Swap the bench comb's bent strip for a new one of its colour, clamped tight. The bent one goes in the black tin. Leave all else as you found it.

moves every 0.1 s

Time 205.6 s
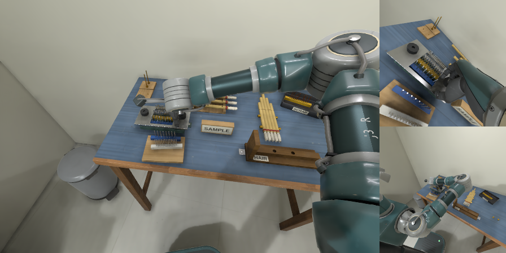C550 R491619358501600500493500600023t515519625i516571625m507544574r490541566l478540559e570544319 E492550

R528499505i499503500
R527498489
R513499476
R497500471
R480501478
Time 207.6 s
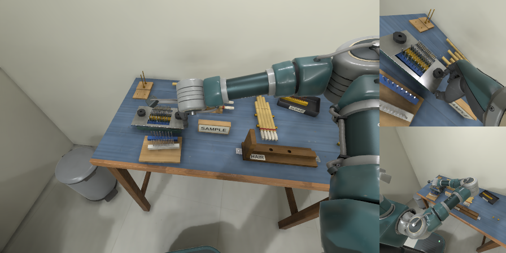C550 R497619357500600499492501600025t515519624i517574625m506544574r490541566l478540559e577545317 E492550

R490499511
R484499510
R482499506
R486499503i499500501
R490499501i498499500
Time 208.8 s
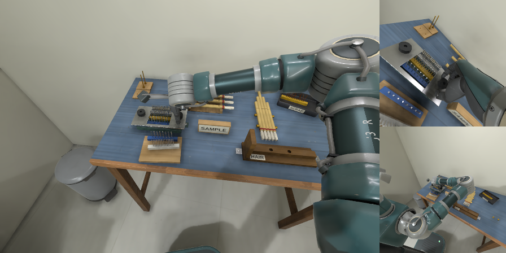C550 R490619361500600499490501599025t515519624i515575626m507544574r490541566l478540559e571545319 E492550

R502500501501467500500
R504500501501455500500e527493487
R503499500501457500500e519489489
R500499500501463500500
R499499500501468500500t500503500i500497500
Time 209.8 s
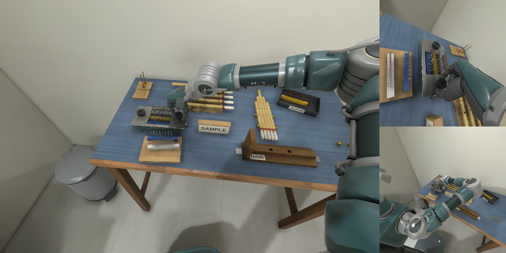C550 R491619362500600500420500560016t515525625i515568626m507544574r490541566l478540559e581543314 E492550

Rt501508498i501492498
Rt502526491i504475490m500500498r500500498l501500498
Rt505542481i508461479m500500497r500500497
Rt506546476i509458475l501501497
Rt507546476i509457475m500500497r500500497
Rm500500497r500500497l500500498
Rm500500497l500500498
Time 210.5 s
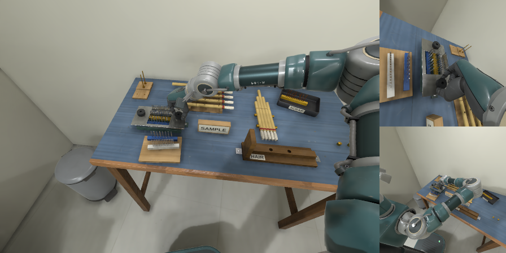C550 R491619362500600500420500560012t514528624i515566625m507544570r490541562l479540556e581543314 E492550

Rt507544477i509456474m500500497r500500497l500500498
hold
Rm500500497r500501497l500501498
R499499499500507500500
R499499499500518500500m500500497r500501498l500501498
R499499499500526500500
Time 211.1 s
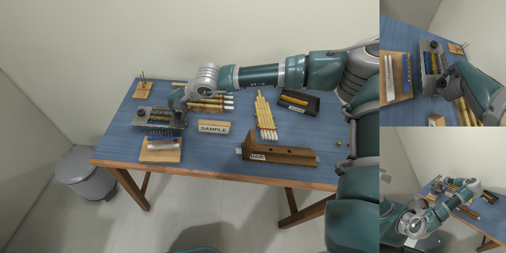C550 R491619362500600500427500568012t514528624i515566625m507544565r490541558l478541552e581542314 E492550

R499499499500529500500m500501498r499501498l500501498
R499499500500530500500
R499499500500531500500e483500508
R499499500500531500500
R499499500500531500500
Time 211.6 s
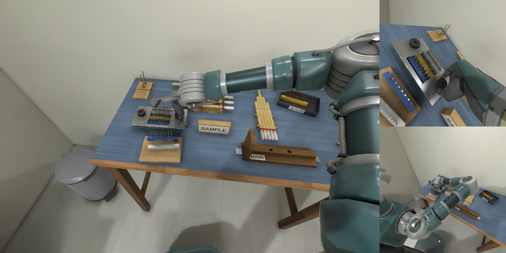C550 R491619362499600500470500595012t512528624i516566625m507545563r490542556l478542551e575543317 E492550

R499499499500530500500
R499499499500530500500
R499499499499531500500t511544477r500501500
R500499499499531500500
R499499499499530499500
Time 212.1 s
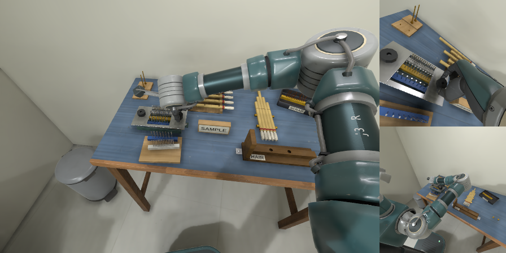C550 R492619362499600500523500597012t514528624i516566625m507545563r490543556l478542551e564544321 E492550

R499499499500530499500e473499506
R499499499500530500500
R499499499500530500500
R499499499499530500500
R499499499499530500500
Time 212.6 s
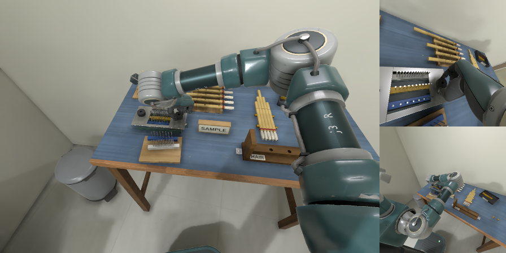C550 R492619362500600501568500573012t515528624i515566625m507545563r490543556l478542551e551545324 E492550

R499499499499524500500
R499499499500512500500
hold
R499499499500500500500
hold
Rt506535485i507464484
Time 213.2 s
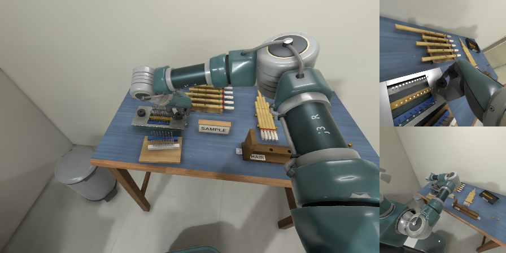C550 R492619362500600500582500557012t515528624i515566625m507545563r490543556l478542551e546547324 E492550

Rt502513497i502487497
Rt500499500i500501500
Rt500499500
Rt500499500i500502500
Rt500498500i500502500
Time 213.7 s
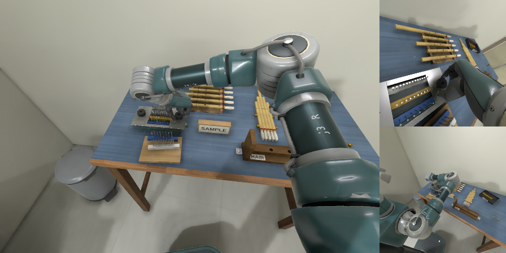C550 R492619362500600500582500557016t515526624i515569625m507545563r490543556l478542551e546547324 E492550

Rt500494500i500505500m500500502r500499501l500499501
Ri500506500m500499505r500499502l501497503
Rt500496500i500504500m500498507r500498506l501497504
Rt500499500i500499500m500499508r500499504l500499504
R499500499500497500500l500500503
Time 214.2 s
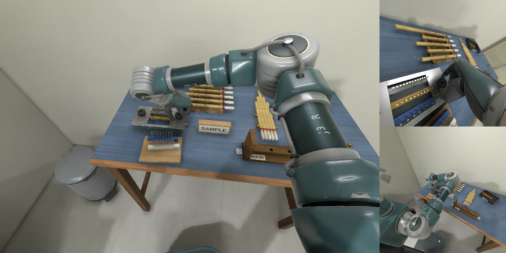C550 R492619362500600500582500557023t515520624i515574625m507543571r490541561l478540555e546547324 E492550

R499500499500479500500t500501500m499500504r500498503l500500502
R500499499501460500500r500498503
R501499498501449500500r500499503l501500502
R500499498501446500500r500500502
R499500499500446500500
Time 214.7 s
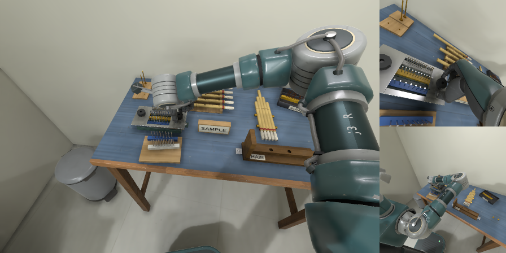C550 R492619362500600500522500598021t515521624i515572625m506543574r490539564l479540558e561543322 E492550

R499499499500446500500r500501502l500500502
R500499499501446500500
R500499499501448500500e532497486
R499499499500455500500e520491489
R499499500500462501500
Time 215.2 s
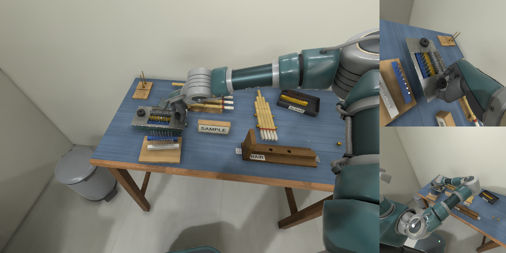C550 R491619361501600500440501580021t515521624i515572625m506543574r490540566l478540559e578541315 E492550

R499500500500467501500
R500499501501477501500e503498498
R499499500501489500500
R499499499
Rt500501500i500499500
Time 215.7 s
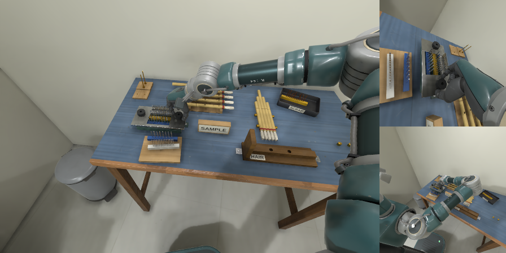C550 R491619362500600500420500561021t515521624i515572625m506543574r490540566l478540559e580539314 E492550

R500500499500500500500t500505500i500495500
hold
Ri500495500
Rt500499500i500495500
Ri500495500
Rt500504499i500496499
Rt502523494i503479493m500500499r500500498l501500499
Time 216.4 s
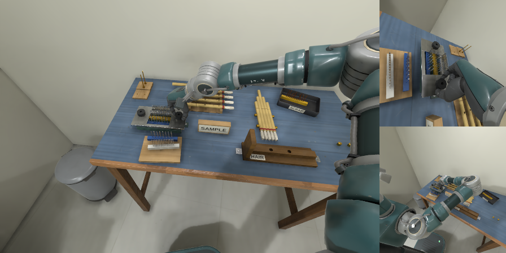C550 R491619362500600500420500561016t515523624i515566626m506543574r490540566l478540559e580540314 E492550

Rt504539484i506464482m500500497r500500497l501500497
Rt506546477i509457475
Rm500500497r500500497
Ri508457474m500500497r500500497l500500498
Rm500500497l501500498
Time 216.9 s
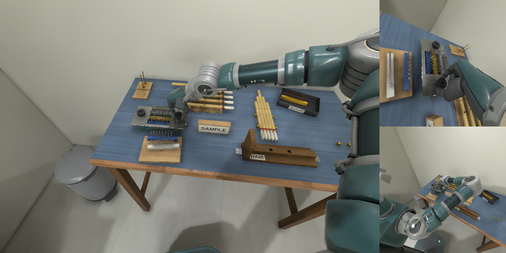C550 R491619362500600500420500561011t515528624i515565625m506543570r490540562l479540556e580540314 E492550

Rm500500497r500500497l501501498
Rm500500497r500500497l500501498
hold
R498499499500503500500m500500497r500501497l500500498
R498499499500514500500
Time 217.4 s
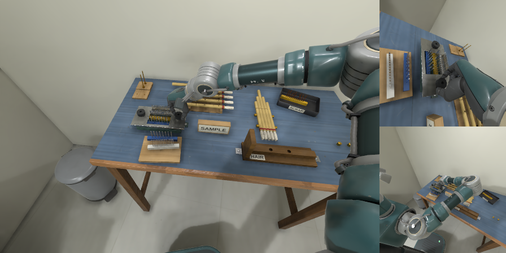C550 R491619362500600500422500563011t515528624i515566625m506543565r490540558l479541553e579539314 E492550

R499499499500524500500m500501498l500501498
R499499499500529500500
R499499500500530500500m500501499r499501499
R499499500500530500500
R499499500500531500500
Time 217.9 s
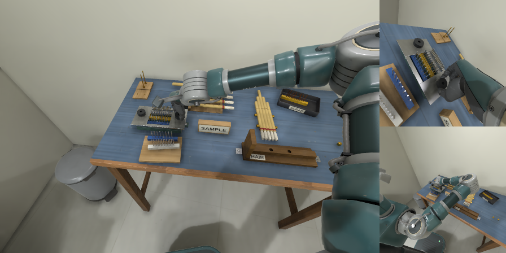C550 R491619362499600500462500593011t510529623i516565625m506545563r490542556l478542551e576539316 E492550

R499499500500531500500t512543478r500502499
R500499499500530500500
R500499499500530499500
R500499499500530499500
R499499499500530500500t513543477i508457475
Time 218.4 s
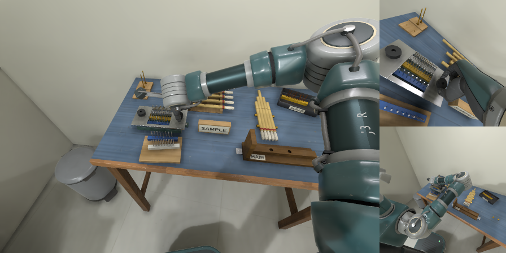C550 R492619362500600500514500599011t511528623i516566625m506545563r490543556l478542551e565540320 E492550

R499499499500530500500e473500507
R500499499500530500500
R499499499500530499500
R499499499500530500500
R499499499499530500500
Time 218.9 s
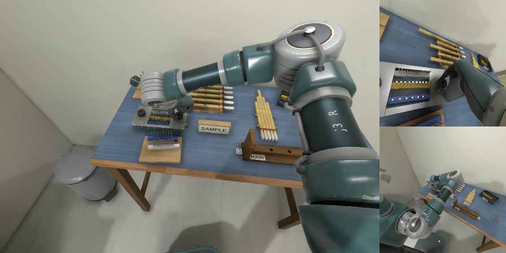C550 R492619362499600501562500579012t514529624i516566625m506545563r490543556l478542551e553541323 E492550

R499499499499530500500
R499499499500526500500
R499499499500516500500
hold
hold
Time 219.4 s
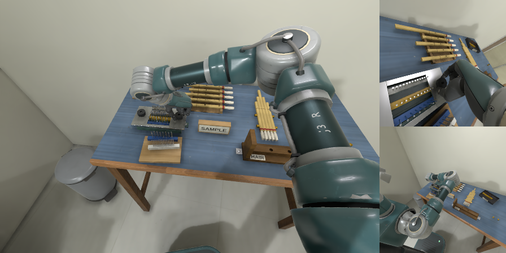C550 R492619362500600500582500557011t514529623i515566625m506545563r490543556l478542551e545544324 E492550

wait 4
R499498500
hold
hold
Rt507530488i505469487
Rt502507498i501492498
Rt500499500i500501500
Rt500499500i499502500
R499499499t501499500i500502500
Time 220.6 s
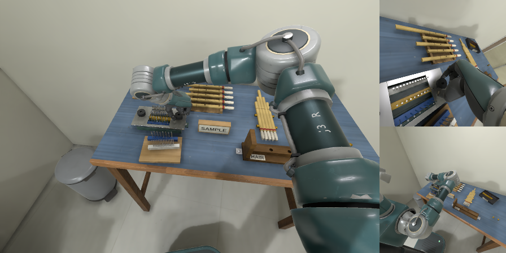C550 R492619362500600500582500557016t514526624i515569625m506545563r490543556l478542551e545544324 E492550

Rt501499500i500502500
Rt501493500i500505500m500499503r500499502l500499501
Rt501494500i500505500m500500506r500496503l500499503
R500500499500494500500t501496500i500503500m500498507r500499505
R500500499501475500500i499499500m500500506r500499504l501498506
R500499499501457500500i500498500m500500505r500500507l500500504
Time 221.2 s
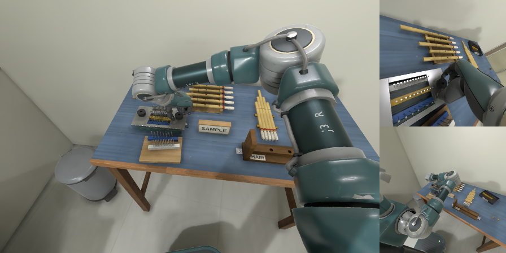C550 R492619362499600500574500567023t515520624i515574625m506543570r490541560l478540555e549543323 E492550

R500499498501448499500
R499499499500446499500i500499500l500500502
R499500499500446500500m500500502l501499502e543495488
R499499499500446500500t500501500m500500501r500500501
R499499498501446500500
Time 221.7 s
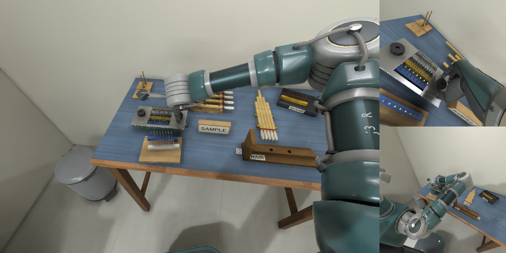C550 R492619362500600500490500600022t515521624i515573625m506543574r490540566l478539559e569539318 E492550

R499499499501449501500
R500499500500457501500e519494490
R500499500500465501500
R499498500500469500500
R499499500501478500500e503499498
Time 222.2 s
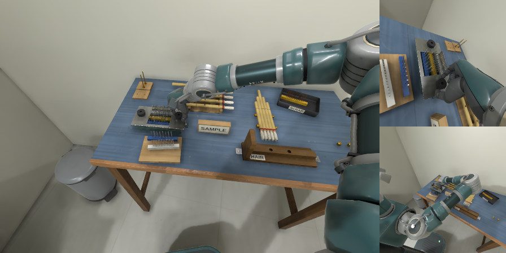C550 R492619362500600500426500568021t515521624i515572625m506543574r490540566l479539559e578537314 E492550

hold
hold
R499499498500500500500t500499500
Rt500503500i500496500
R499500499
Ri500496500
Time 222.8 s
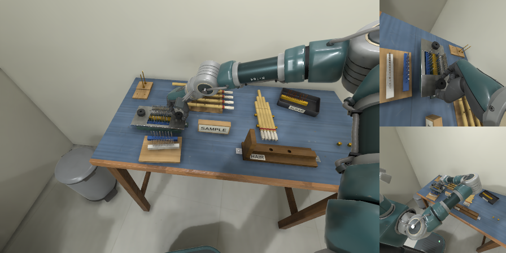C550 R491619362500600500421500561019t515523624i515570625m506543574r490540566l479539559e578537314 E492550

Rt500500501i500496500
Rt500498500i500496500
Ri500495500
Rt500504499i500497499
Rt502523494i503479493m500500498r500500498l500500499
Rt504540485i507465483m500500497r500500497l501500497
Rt505546479i508458476m500500497
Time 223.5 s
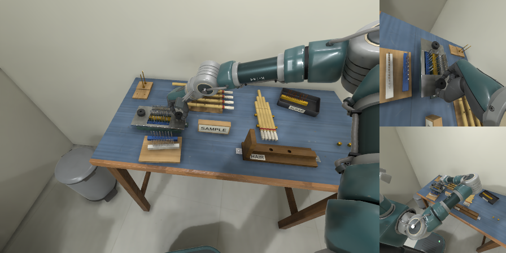C550 R491619362500600500421500561014t516525624i515565625m506543572r490540564l479539557e578537314 E492550

Rm500500497r500500497
Rt505544478i509457475m500500497r500500497l501500498
Rm500500497l500500498
Rm500500497r500500497l500500498
Rm500500497r500500497l500500498
R499500499500503500500
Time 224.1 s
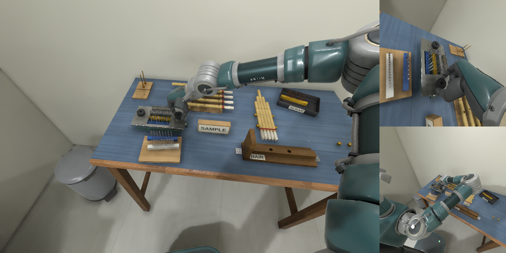C550 R491619362500600500421500561013t516527624i515565625m506544567r490540560l479539554e578537314 E492550

R499500499499513500500m500500497r500501497l500501498
R499500498499523500500
R499500499500529500500
R499500499501530500500m500501498r499501499l500501499
R499500500500531500500
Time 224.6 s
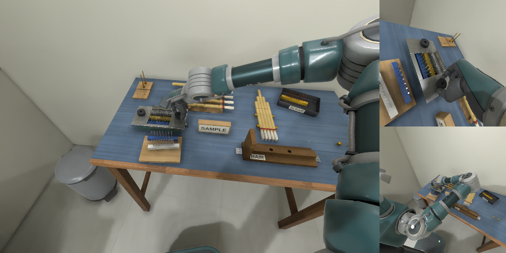C550 R491619362500600500448500585012t510528623i516565625m506544564r490541557l478540552e576536315 E492550

R500499500500531500500
R500499500500530500500t514542479r500502499l500501499
R500500500500530500500e478498508
R500500499500530500500
R500500499500530499500t515543478
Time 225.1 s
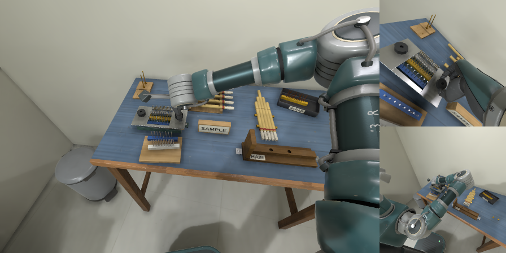C550 R491619362499600501498499600012t510527623i517565625m506545563r490543556l478542551e566536319 E492550

R500500499499530500500
R499500499499530500500
R499500499500530500500
R499500499500530499500
R499500499499530500500
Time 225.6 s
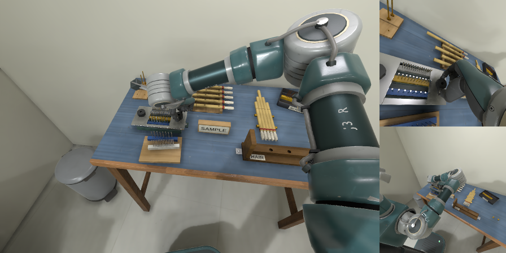C550 R492619362499600501548500587012t511527623i517565625m506545563r490543556l478542551e554538322 E492550

R499500499499530500500t514543478i508458476
R499500499500530500500
R499500498500526500500
R498500498500516500500
R498500499
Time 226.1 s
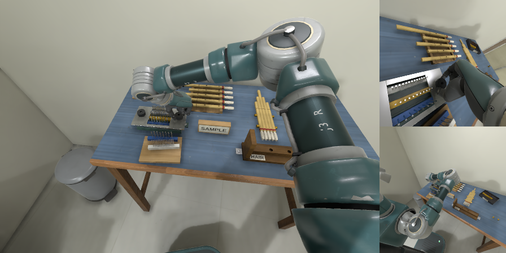C550 R492619362500600500582500558012t517528624i515566625m506545563r490543556l478542551e545541323 E492550

hold
hold
Rt505530489i505470488
Rt501507498i501492498
Rt500499500i500501500
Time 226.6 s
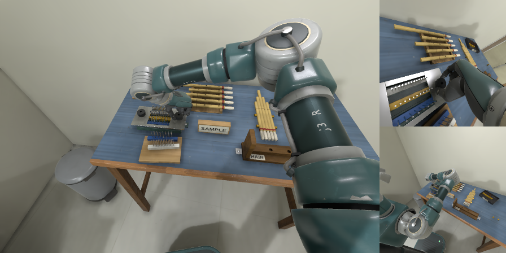C550 R492619362500600500583500557014t517526624i516567625m506545563r490543556l478542551e544541324 E492550

Rt500499500i498501500
Rt501499500i499501500
Rt501498500i500501500
Rt500494500i500504500m500499503r500499502l500499501
Rt499495501i500505500m500499506r500497503l501498505
Ri500505500m500500507r500499505l500499504
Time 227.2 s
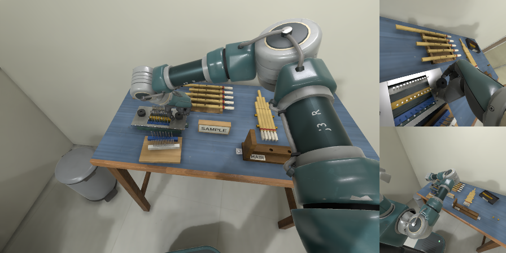C550 R492619362500600500582500557021t517521624i515572625m506544565r490542557l478541552e544541323 E492550

R500499499t498500500i500501500m500500506r500499503l501498504
R500499499500494500500i500498500m500500506r500500502l501499504
R500499499500475500500t499501500r500501504l501499504
R500499499500457500500r500500504l500500504e529488495
R500499499501448499500l500500502
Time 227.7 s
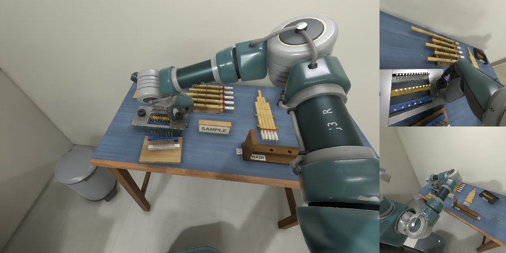C550 R492619362499600500561501579022t515521624i515572625m506543573r490541563l479539559e551539322 E492550

R499499499501446500500m500500501
R499500499500446500500r500499501
R500499499500446500500
R500499499501446500500r500499501e539499486
R499499499501449501500r500500501
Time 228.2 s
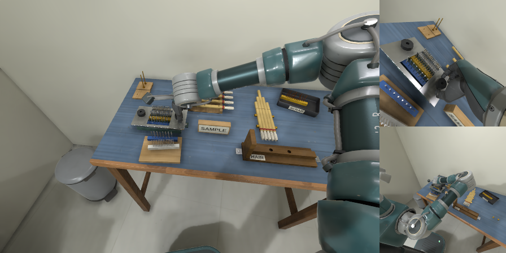C550 R492619362501600500472500596021t515521624i515572625m506543574r490540565l478539559e572536317 E492550

R499499499500458501500e517492490
R499499500500466500500
R499498500501470500500
R499499500501477501500e505500498
R500499501
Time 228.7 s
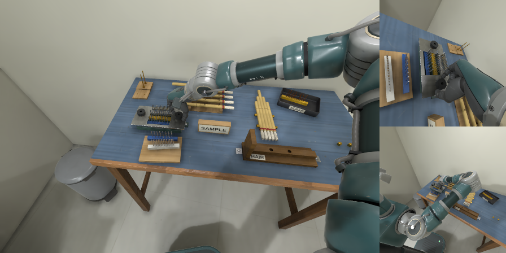C550 R491619362500600500422500563021t515521624i515572625m506543574r490540566l478539559e577533314 E492550

R500500500500497500500
hold
Rt500505500i500495500
hold
Rt500505500i500495500
